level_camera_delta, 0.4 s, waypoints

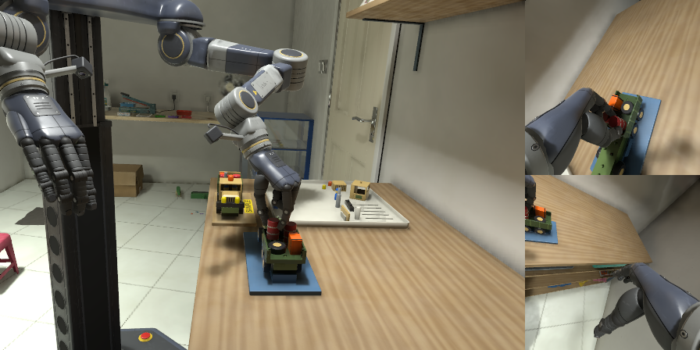R -270 185 519, 0 100 0, 80 0 -60, 96, tips 15 -12 123, 21 106 124, 4 106 125, -13 107 122, -28 104 102. L 40 286 702, 1 100 -1, -82 1 57, 9, tips 16 -30 124, 15 -62 125, 7 -44 63, -10 -42 56, -22 -41 51. Base. Camera 387, 2 27 96, 100 -6 0

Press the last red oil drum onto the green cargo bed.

R500500500500500500500 L500507500500500500491t501482494i504518494m500500501r500500500l500500500 B500500500
